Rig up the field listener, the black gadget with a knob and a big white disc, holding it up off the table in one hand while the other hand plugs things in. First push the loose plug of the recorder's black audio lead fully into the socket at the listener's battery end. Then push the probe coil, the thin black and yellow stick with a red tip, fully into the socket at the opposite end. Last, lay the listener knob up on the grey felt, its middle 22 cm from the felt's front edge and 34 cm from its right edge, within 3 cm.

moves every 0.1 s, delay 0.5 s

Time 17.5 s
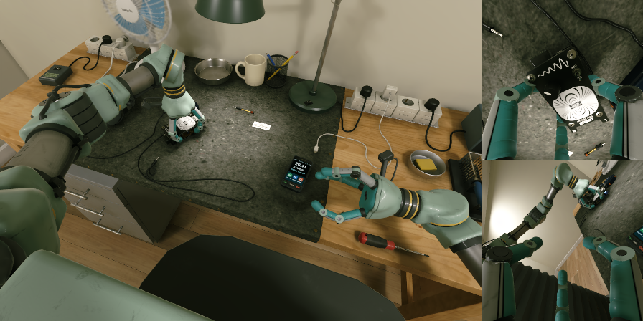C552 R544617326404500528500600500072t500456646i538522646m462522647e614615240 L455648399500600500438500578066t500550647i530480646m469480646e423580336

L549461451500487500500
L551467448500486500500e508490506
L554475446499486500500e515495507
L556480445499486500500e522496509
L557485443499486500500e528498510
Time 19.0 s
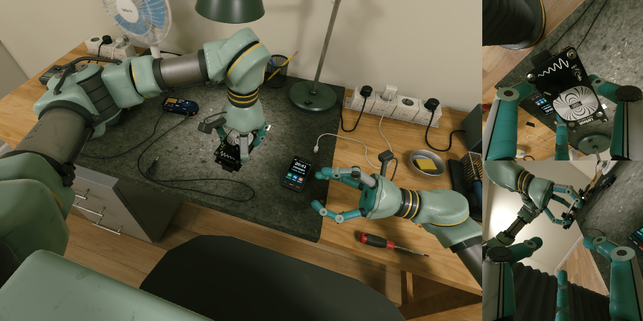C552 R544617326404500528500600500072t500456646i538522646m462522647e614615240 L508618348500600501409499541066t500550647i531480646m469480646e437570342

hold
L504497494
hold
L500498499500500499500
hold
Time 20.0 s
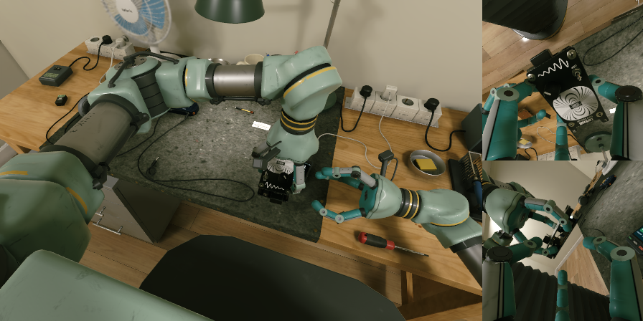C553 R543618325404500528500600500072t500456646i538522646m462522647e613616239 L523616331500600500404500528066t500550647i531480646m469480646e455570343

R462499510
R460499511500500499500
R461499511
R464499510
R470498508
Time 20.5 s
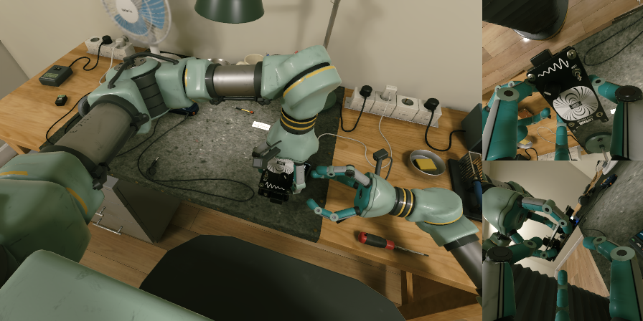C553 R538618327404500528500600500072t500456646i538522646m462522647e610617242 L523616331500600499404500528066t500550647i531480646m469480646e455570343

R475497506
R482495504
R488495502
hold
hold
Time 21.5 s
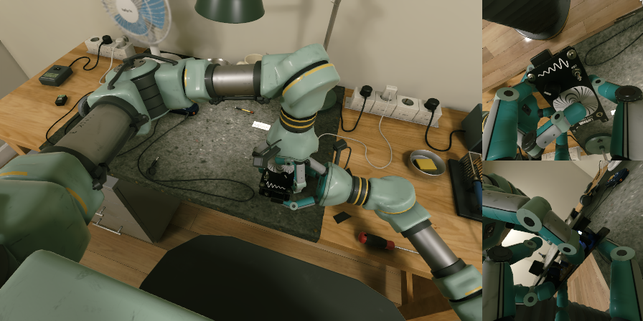C553 R520617332404501528501600500072t500456646i538522646m462522647e602621250 L524616331501600498404501527066t500550647i531480646m469480646e455570342

hold
L499499499
L498499499
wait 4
Rt500519500
Rt500515503
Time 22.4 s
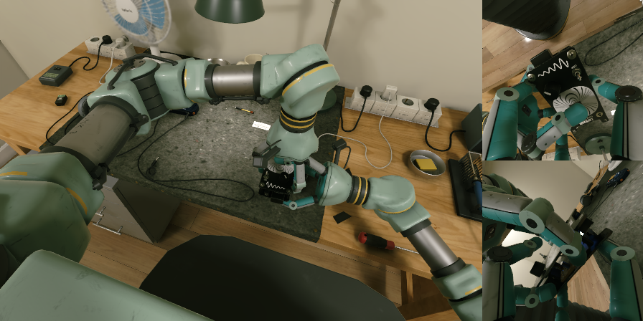C553 R520617332404500528501600500072t500456646i538522646m462522647e602621250 L523616331501600498404501527066t500550647i531480646m469480646e455571342

Rt500521499
Rt500523495
Rt500525492
Rt500524491
Rt500524490
Rt500524489
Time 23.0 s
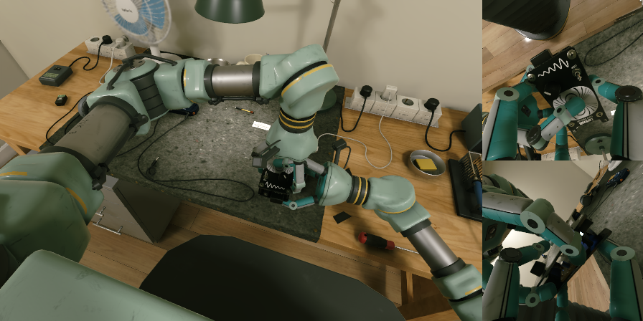C553 R520617332404500528501600500061t500472648i538522646m462522647e602621250 L523616331501600498404501527066t500550647i531480646m469480646e455571342

Rt500523489i500495500m501495500
Ri499493500m501493500
Ri499492500m501492500
hold
hold
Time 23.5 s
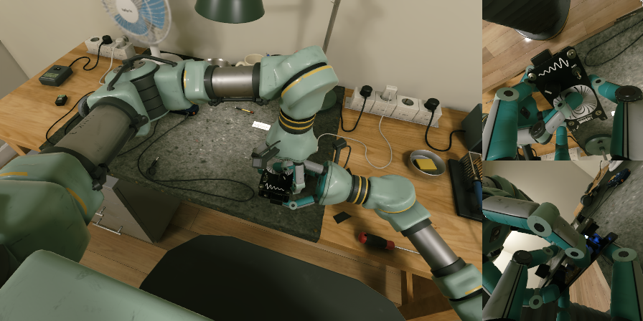C553 R520616332404500528500600500057t500486647i538528646m462528647e602620250 L523617331501600498404501527067t500550647i531480647m469479646e455571342

L500497499t500498500i503501501m498501501
Lt500507502i511496503m490497503
Lt500517502i526488503m475488503
Lt500523501i530485501m470485501
Lt500521498i528485497m471485497
Lt500513498i518490496m481490496
Lt500507498
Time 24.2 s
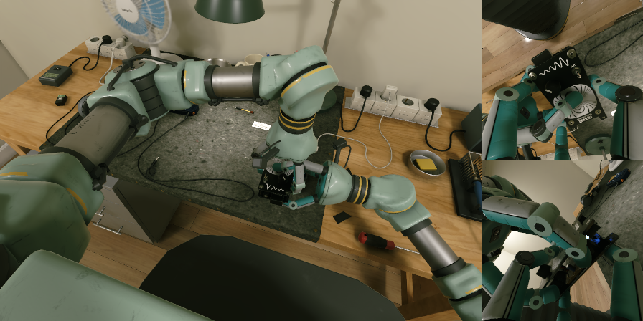C553 R520617332404501528501600500057t500488646i539530646m462530647e602620250 L523616331501600498404502527079t500555648i537477649m463477649e455571342

Lm496498499
L499499499t500503500
L499498499t500498500i497501500m503502500
L499489499t500486500i490506500m511506500
L498478499500501500500t500488500i490506500
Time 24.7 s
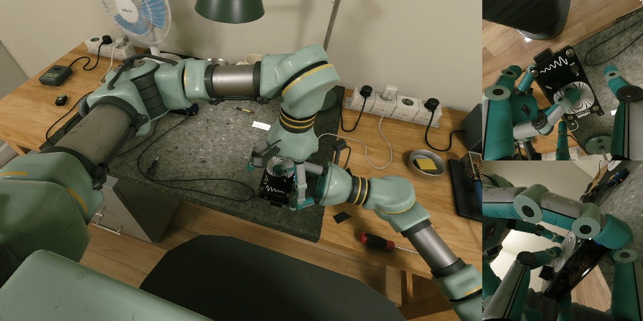C553 R520617332404501528501600500057t500489646i538531646m462531647e602621250 L523616331501600498404501527142t500579647i570460647m430460647e455571342

L495464500500504500500t500491499i491505499m509505499
L489455502500509500500t500495499i491505499m509505499
L477460507501520500500t500495500i490505500m510506500
L463471513501532500500t500495500i489506500m511506500
L451484517502543500500t500494500i489506500m511506500
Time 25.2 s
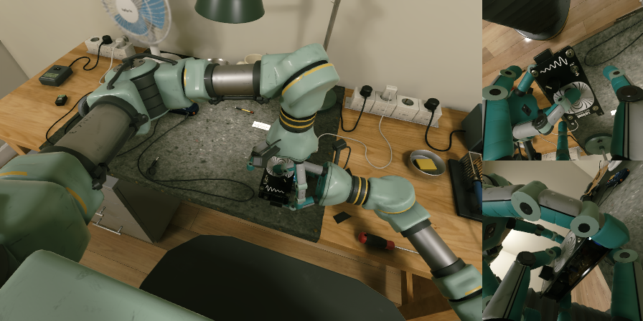C553 R520617332404500528501600500057t500489646i538531646m462531647e602621250 L523614331501600498404501527126t500570647i562464647m438464647e455569343

L444492520502549499500t500492500i490506500m511506500
L441498521502552499500t500492500i490506499m511506499
L441502521502553499500t500491500i490506495m511506495
L443509520503554500500t500491500i490506492m510506491
L445517519503554500500t500491500i488507488m511507488
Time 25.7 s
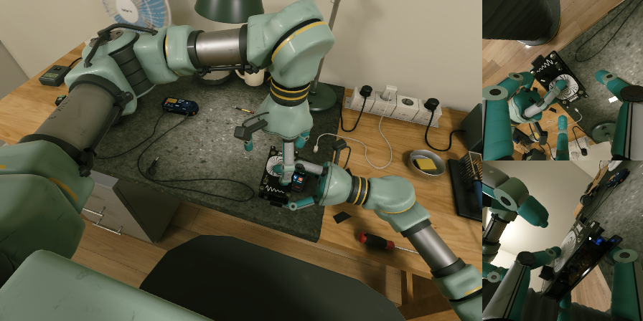C553 R520617332404500528500600500057t500489646i538531646m462531647e602621250 L514602334500600499414501552099t500562647i548472647m452472646e446558344

L447524518503554501500t500489497i490506491m510506491
L448529518503554501500t500488492i491506494m509505495
L449531518503555501500t500488489i492505498m508505498
L449532517503555501500t500489489m505503499
L449533517503555502500t500490493i495502500m504502500
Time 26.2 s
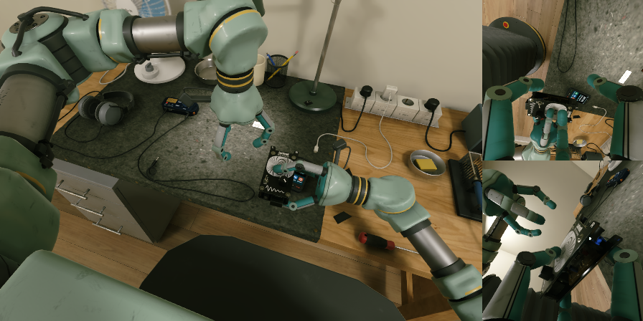C552 R521616333404501528501600500057t500489646i538531646m462531647e603620251 L493604344502600502473499596060t500547647i529483636m471483636e424551342

L449533517504554502500t500492497m502501500
L449533518504554502500t500494499
L449533518504554502500t500495500
L450533518504554503500t500496500
L450533517504554503500t500497500
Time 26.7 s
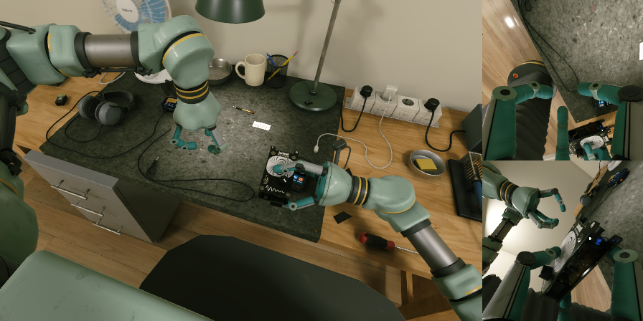C552 R521616333404501528501600500057t500489646i538531646m462531647e603620251 L476615351502600503535496594035t500530634i520489633m480488633e406552334

L450533517504554503500
L449533517504554504500
L450532518504555504500
L451531517504554504500
L457527515504547503500
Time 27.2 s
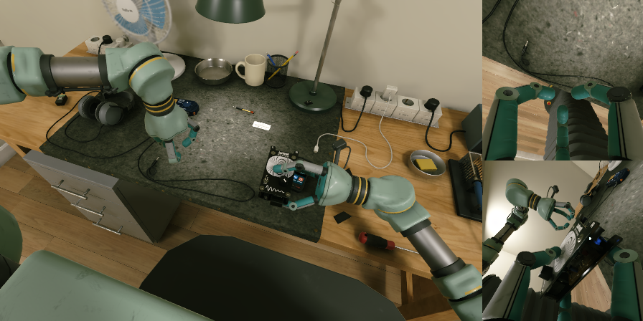C552 R521616333404501528501600500057t500489646i538531646m462531647e603620251 L457627358503600506587494549028t500522633i518489633m481489633e393555325

L465522512503538503500
L477514507502525502500
hold
L495502500
hold
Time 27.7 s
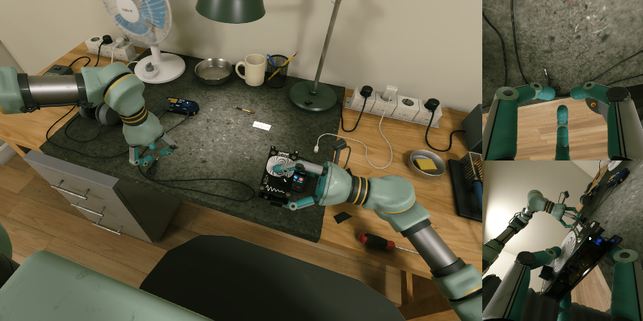C552 R522616333404501528501600500057t500489646i538531646m462531647e603620251 L439640365504600508598498483027t500522633i518489633m481489633e385557318

hold
L500498499
hold
L501502499
L501506499
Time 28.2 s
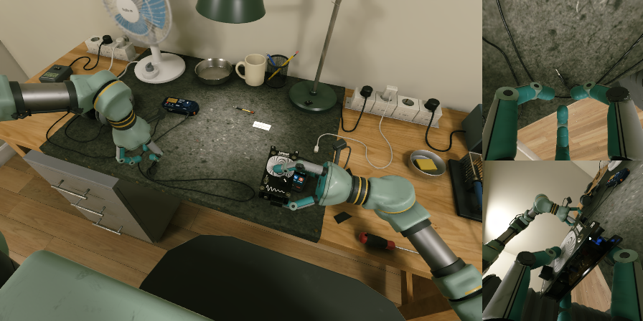C552 R522616333404501528501600500057t500489646i538531646m462531647e603620251 L433644367504600509592500462027t500522633i518489633m481489633e384557316

L501514499
L501520500
L501523500
L501522499
L501518500501500500500
L501514499
L501510500
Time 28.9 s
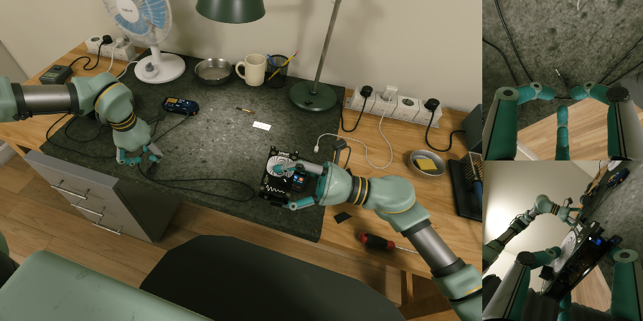C552 R522616333404501528501600500057t500489646i538531646m462531647e603620251 L433647367504600509592500462027t500522633i518489633m481489633e385559317

L501506499
L501503499
hold
hold
hold
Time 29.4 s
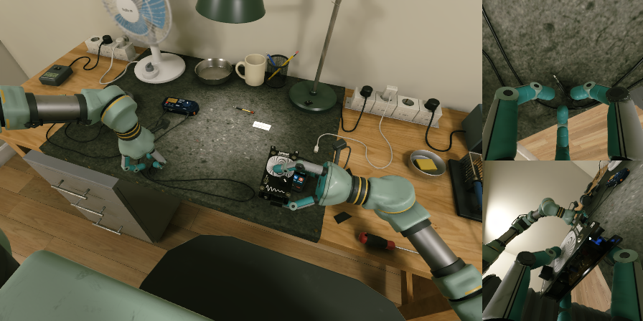C552 R522616333404501528501600500057t500489646i538531646m462531647e603620251 L433655367504599509592500462027t500522633i518489633m481489633e387562318

hold
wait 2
L502498499
hold
hold
Lm500501500
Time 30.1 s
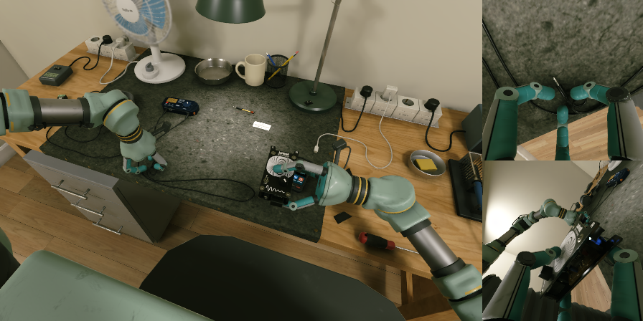C552 R522616333404501528501600500057t500489646i538531646m462531647e603620251 L433656368504599510592500462027t500522633i518489633m481489633e387563318

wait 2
Lt500496500i496503500m504502500
L500499498t500495500i495503500m505502500
Lm505502500
Lt500496500i495503500m505502500
Lt500496500i495503500m504503500
Lt500496500i495503500m504503500
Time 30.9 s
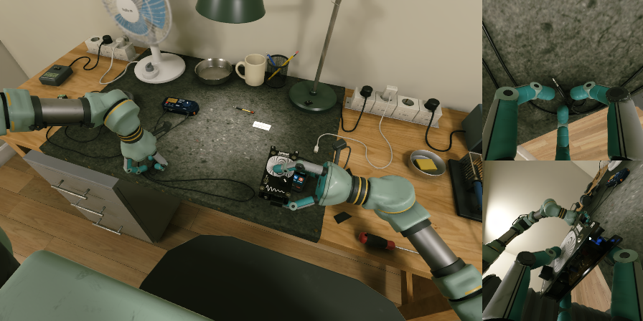C552 R522616333404501528501600500057t500489646i538531646m462531647e603620251 L433656368504599510592500462023t500520633i517490633m483490633e387563318

Lt500496500i495503500m504503500
Lt500495500i495503499m505503500
Lt500501500i499501499m505503500
Lt500501499m505503499
Lt500497498i497503497m502501498
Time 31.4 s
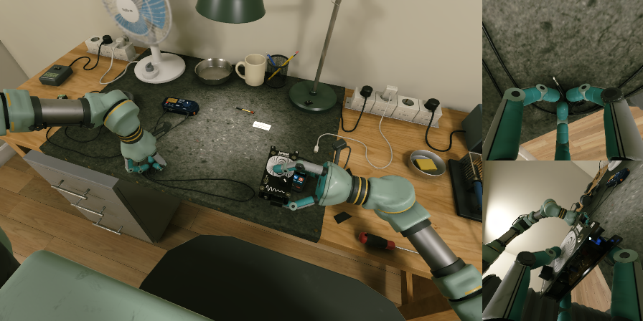C552 R522616333404501528501600500057t500489646i538531646m462531647e603620251 L433656368504599510592500462010t500514633i510494633m489494633e387563318

Lt500494497i494504496m504502496
L501498499t500493497
Li494505496
hold
hold
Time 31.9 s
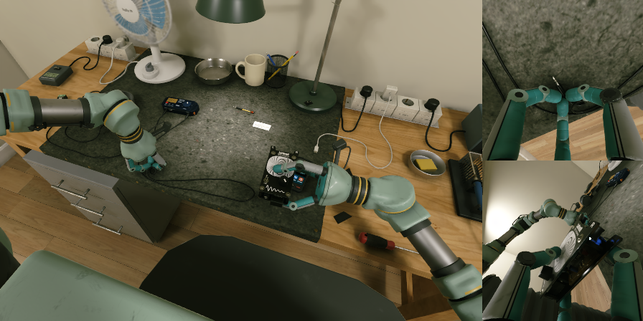C552 R522616333404501528501600500057t500489646i538531646m462531647e603620251 L433656368504599510592500462004t500514633i509494633m494497633e387563318

L501496499
L501494499
L500490499
L500485499
L500479499
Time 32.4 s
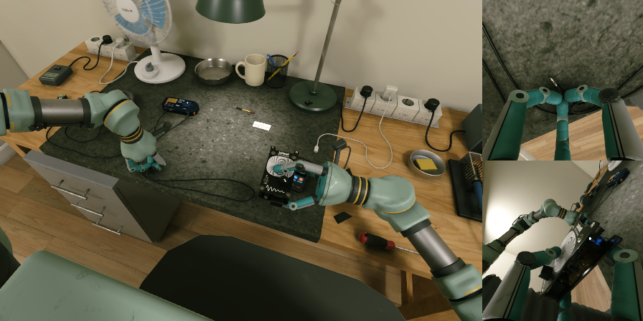C552 R522616333404501528501600500057t500489646i538531646m462531647e603620251 L433656368504599510592500462003t500512633i506494633m494496632e387563318

L501475499
L501476499
L501479498
hold
L500491499
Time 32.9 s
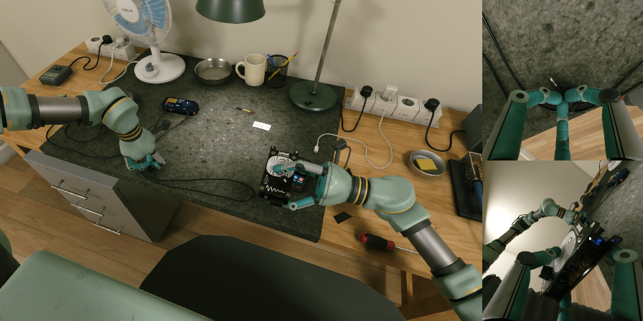C552 R522616333404501528501600500057t500489646i538531646m462531647e603620251 L433653368504599510592500462003t500512633i506494633m494496632e386561318

hold
hold
L501498499
hold
L502497497t500494496i495506495m505503496
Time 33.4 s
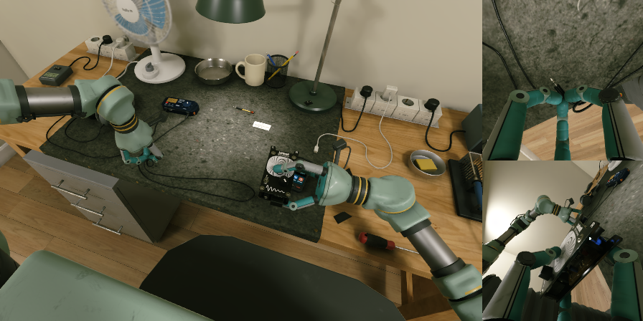C552 R522616333404501528501600500057t500489646i538531646m462531647e603620251 L433646367504599510592500462003t500512633i506494633m494496632e385559317

L506493492499500496500t500492495i492507493m508505494
L512486485498500491500m508505493
L520476474496499484500
L528469464495499478500i492508493
L535467456494499474500t500491495
L540470451493499471500
L543474448492499470500
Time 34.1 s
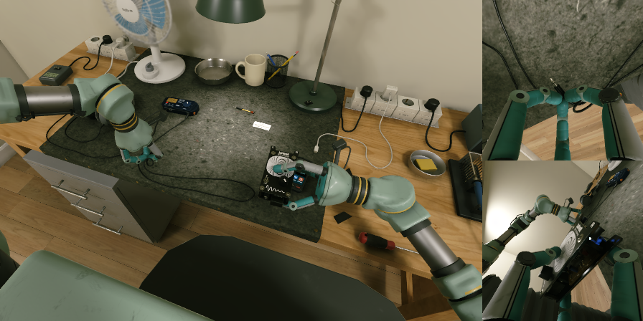C552 R522616333404501528501600500057t500489646i538531646m462531647e603620251 L435645366507599509592497462002t500512633i505494633m494496632e384558316

L545479446491499470500
L545482446491499470500
L546484445491499470500
L546485444491499470500
L546485444490499470500
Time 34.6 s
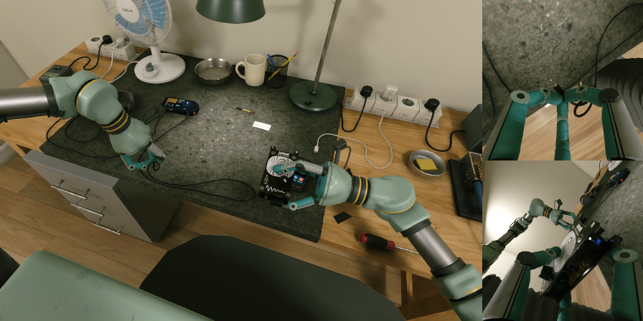C552 R522616333404501528501600500057t500489646i538531646m462531647e603620251 L446635353534594503588470464002t500511634i505494633m494496632e376557306

L547485444490499470500
L547485445490500470500
L547485445490500470500e506516506
L548486448490500471500
L552489457489500471500
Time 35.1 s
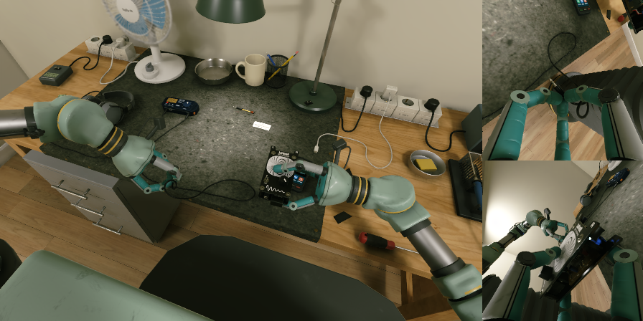C552 R522616334404501528501600500057t500489646i538531646m462531647e603620251 L464629333566575494570435470002t500511634i505494633m494496632e371558299

L557493467489500472500
L561496479489501473500
L560498489490501474500
L553499495492501478500
L543499497494501482500
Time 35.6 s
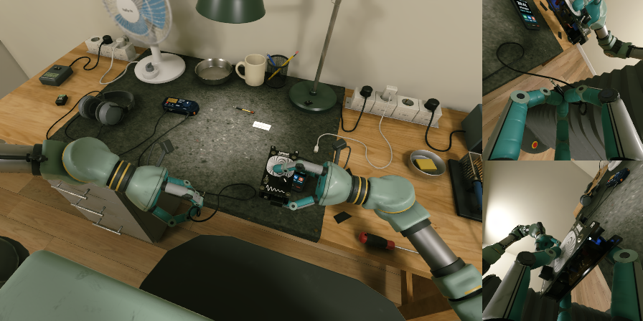C552 R522616334404501528501600500057t500489646i538531646m462531647e603620251 L482623312589543485540410480002t500511634i505494633m494496632e373564300

L532499498496500488500
L522499498497500492500
L513499499498500495500
L507499499
hold
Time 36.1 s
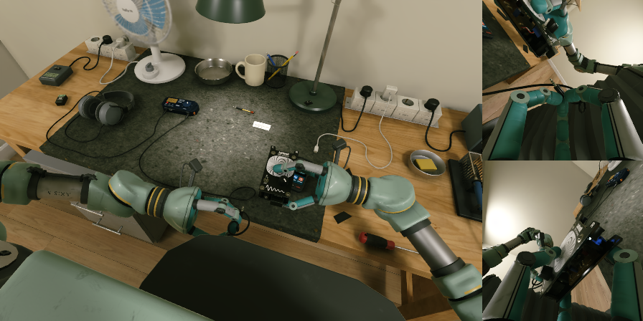C552 R522616334404501528501600500057t500489646i538531646m462531647e603620251 L505621306598508480506400493002t500511634i505494633m494496632e384587305

hold
hold
L501499501502499500500t500490493i490509491m510506492
L501500503504499499500t500487490i486511486m514508487
L502501506506498498500t500486490i486512486m515509487
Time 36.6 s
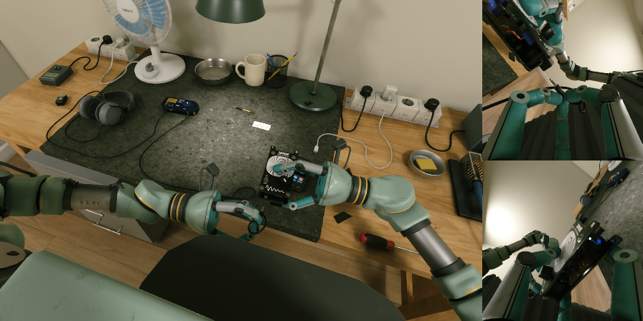C552 R521616334404501528501600500057t500489646i538531646m462531647e603620251 L510621306598500480499400496002t500511634i505494633m494496632e389594305

L503501508507497498500i486512486
L503501509507497498500
L503500508
L503500507
L502499504502499500500
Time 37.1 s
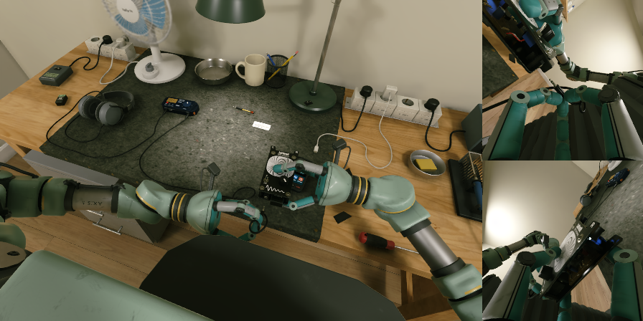C552 R522616334404501528501600500057t500489646i538531646m462531647e603620251 L511621307598499481497400492001t500511634i505494632m494496632e389595305

hold
hold
hold
L500499500501500499500
L500499501502501499500
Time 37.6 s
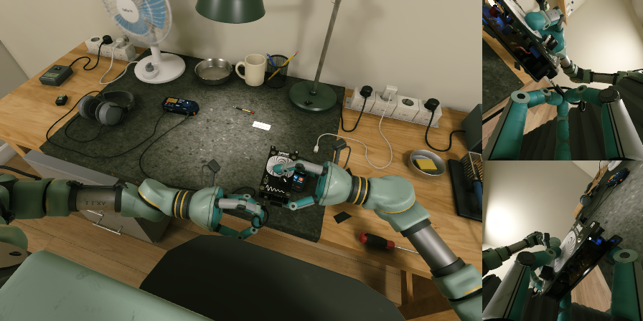C552 R522616334404501528501600500057t500489646i538531646m462531647e603620251 L512622310599499483496401487001t500511634i505494632m494496632e390597305

L501499502503501498500
L501499502504501498500
L501499503503501499500
L501499503
L502499504500501499500
L502499504498500497500
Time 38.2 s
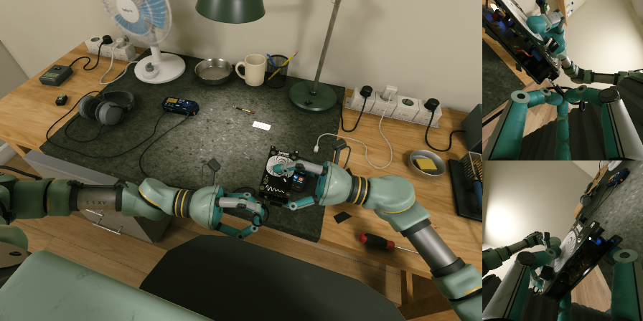C552 R521616334404501528501600500057t500489646i538531646m462531647e603620251 L512622311598498483496401485001t500511634i505494632m494496632e390597305

L503499505496500495500
L502499505494500493500
L503499505493500492500
L503500506493500492500
L503500507494500493500
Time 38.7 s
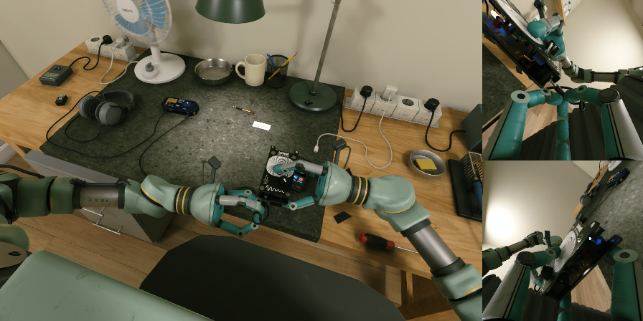C552 R521616334404501528501600500057t500489646i539531646m462531647e603620251 L512622312598497482494402483001t500511634i505494632m494496632e391597306

L504499509495501494500
L504499511496500496500
L504499512497500496500
L504499512497500497500
L503498511
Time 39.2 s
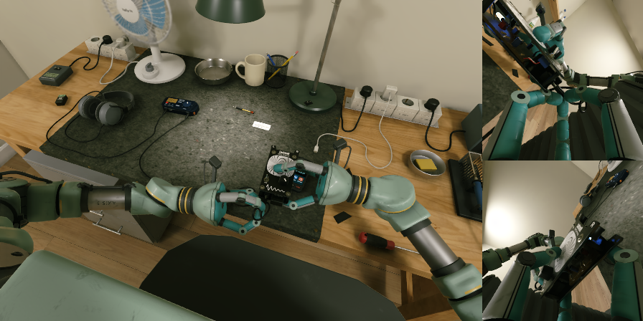C552 R522616334404501529501600500057t500490646i539531646m462532646e603620251 L513622314597486482484402491001t500511634i504494632m494497632e394602304

L503498509
hold
L502498504
L501499501
L499499497e500504495
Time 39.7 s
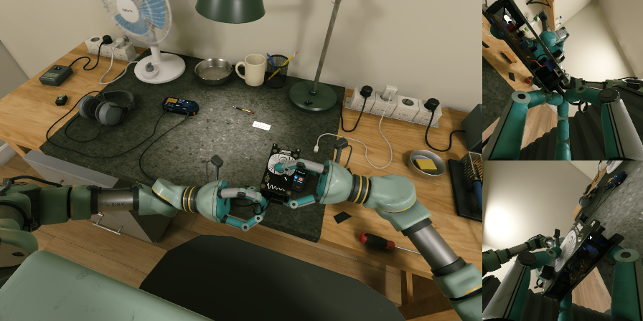C552 R522616335404501529501600501057t500490646i541531646m465532646e603620251 L514622317596480482479402496001t500511634i504494632m493497632e397605304

L498499493e498505492
L497499490e497506489
L497498489
hold
L499499494
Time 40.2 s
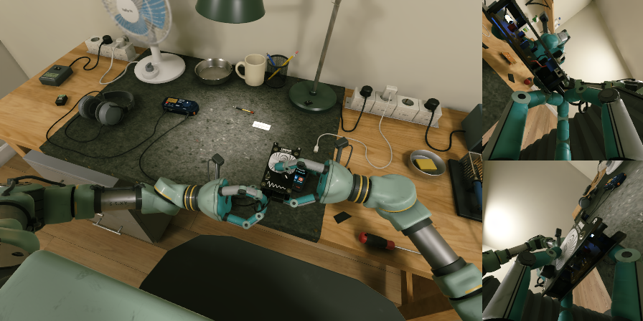C552 R522616335404501530501600501057t500490646i542531646m466532646e603620251 L514622317596480482479402497001t500511634i504494632m493497632e397605304

hold
hold
hold
L500499499498501500500
L501499501496501500500
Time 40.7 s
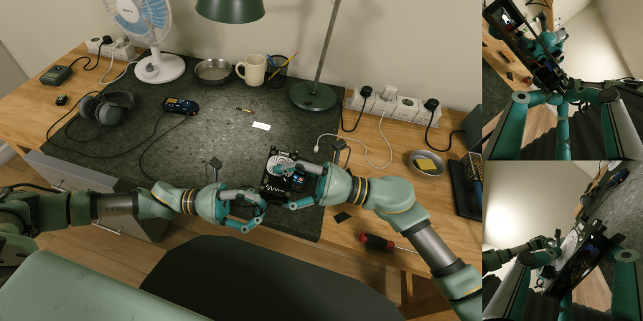C552 R521617333404501528501600500057t500490646i540532646m464532646e603620251 L513622315596480482479402496001t500511634i504494632m494497632e396607301

L502499504495501501500
R501498500 L503499506495501501500
L503499508
L504499510497501501500
L504498511
L504498511
